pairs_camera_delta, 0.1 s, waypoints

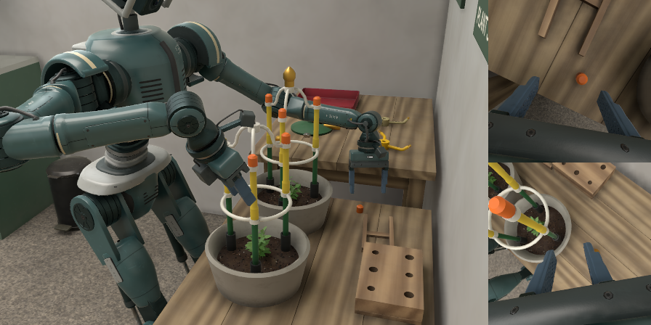R -5 59 908, 43 66 61, 57 33 -75, 40. L 379 82 1461, 3 97 22, -100 2 7, 84. Base. Camera 776, -4 -91 -42

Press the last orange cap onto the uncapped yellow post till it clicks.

R: position x=+0 y=+0 z=+0 rotation rx=-0.2 ry=-0.1 rz=+0.0 | L: position x=+0 y=+38 z=+6 rotation rx=+0.0 ry=+0.3 rz=+0.2 grip=-12 | base forward=+0 left=+0 turn_left=+0.0
